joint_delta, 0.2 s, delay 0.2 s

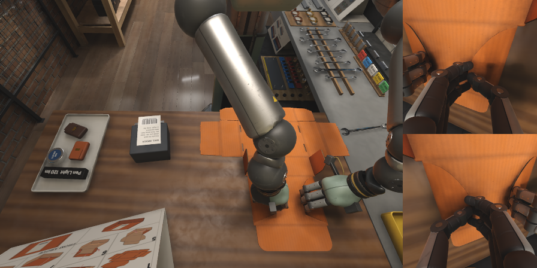R joints 89 6 -125 46 -42 31 58, 706 -47 27, 8 33 -94, 4 94 33, 0, tips 0 -4 143, 23 0 144, 0 9 148, -23 0 145. L joints 84 1 -120 28 -54 38 37, 714 69 28, 3 -32 -95, 7 95 -32, 0, tips 0 3 144, 23 -3 146, 0 -10 147, -23 -4 145. Torso joints 785. Base. Camera 814 -270 612, -52 4 -86, 6 100 2

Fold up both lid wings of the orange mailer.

R560502490548428486509500t500508496i500499500m500489496r500498500 L556522513571430442498500t500491495i500505499m500510496r500502499 B500500500
